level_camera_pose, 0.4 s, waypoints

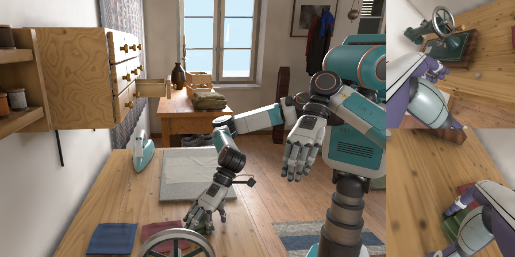R 60 553 693, 0 100 0, -72 0 -69, 93, tips 18 -4 122, 21 73 124, 4 142 105, -16 135 99, -36 118 85. L 263 304 611, 0 100 0, 65 0 76, 93, tips 15 10 122, 21 -103 119, 4 -105 123, -13 -106 119, -28 -102 98. Camera 570, 0 31 95, 100 0 0
R515638423500600500428500431093t500500500i500500500m500500500r500500500l500500500 L566576403500600500565500576093t500500500i500500500m500500500r500500500l500500500

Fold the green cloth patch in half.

Rt503500500m500500501
